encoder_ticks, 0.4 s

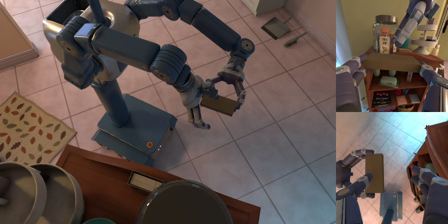R joints 160 3 63 7 -67 85, 666 -215 169, 49 15 -86, 7 -99 -14, 86, tips 0 -52 146, 12 50 147, -12 51 147. L joints 129 -14 55 103 -79 -17, 677 -141 127, 4 -100 0, -100 -4 0, 103, tips 0 64 145, 12 -60 146, -12 -52 147. Torso joints 832. Camera 746 -569 833, -26 39 -89, 88 47 -5
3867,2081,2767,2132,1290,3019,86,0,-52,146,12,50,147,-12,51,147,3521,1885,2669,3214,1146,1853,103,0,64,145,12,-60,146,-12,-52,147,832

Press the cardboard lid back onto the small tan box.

3862,2013,2776,2185,1322,3055,87,0,-52,145,12,51,147,-12,51,147,3521,1883,2669,3215,1147,1853,88,0,59,146,12,-51,147,-12,-51,147,832
